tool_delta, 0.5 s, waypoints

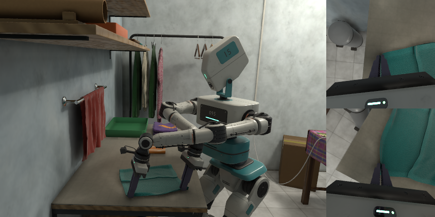R 111 612 1116, -25 97 -5, -39 -6 92, 5. L -129 612 1043, -25 97 -1, -25 -6 97, 5. Base. Camera 1349, 1 20 98, 100 -3 0

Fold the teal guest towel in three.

R501504498500500500501 L501505497500499500501 B500500500
